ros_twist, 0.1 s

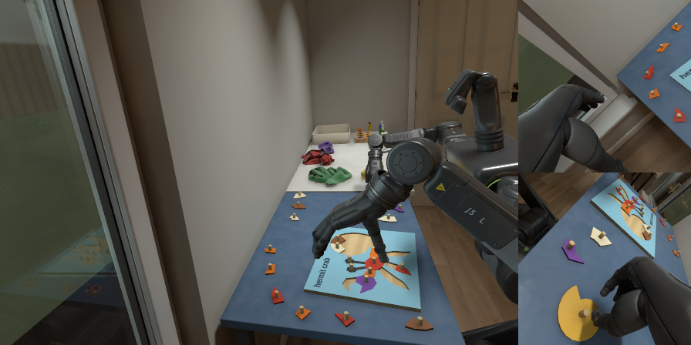R 312 -470 59, 1 1 -100, 8 100 2, 12, tips 15 28 124, 15 66 125, 7 44 74, -10 40 66, -21 39 59. L 419 419 283, 0 0 -100, -98 19 0, 96, tips 15 12 123, 21 -106 124, 4 -106 125, -13 -107 122, -28 -104 102. Base. Camera 407 981 639, 29 -91 -30, -96 -27 -11

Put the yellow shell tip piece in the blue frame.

right_twist: {linear: {x: -0.008, y: -0.040, z: -0.035}, angular: {x: -0.03, y: 0.01, z: -0.01}}
right_gripper: {position: 0.012}
right_thumb: {thumb_x: 0.000, thumb_y: 0.000, thumb_z: 0.000}
right_index: {index_x: 0.000, index_y: 0.000, index_z: 0.000}
right_middle: {middle_x: 0.000, middle_y: 0.000, middle_z: 0.000}
right_ring: {ring_x: 0.000, ring_y: 0.000, ring_z: 0.000}
right_little: {little_x: 0.000, little_y: 0.000, little_z: 0.000}
left_twist: {linear: {x: 0.000, y: 0.000, z: 0.000}, angular: {x: 0.00, y: 0.00, z: 0.00}}
left_gripper: {position: 0.096}
left_thumb: {thumb_x: 0.000, thumb_y: 0.000, thumb_z: 0.000}
left_index: {index_x: 0.000, index_y: 0.000, index_z: 0.000}
left_middle: {middle_x: 0.000, middle_y: 0.000, middle_z: 0.000}
left_ring: {ring_x: 0.000, ring_y: 0.000, ring_z: 0.000}
left_little: {little_x: 0.000, little_y: 0.000, little_z: 0.000}
cmd_vel: {linear: {x: 0.000, y: 0.000}, angular: {z: 0.00}}
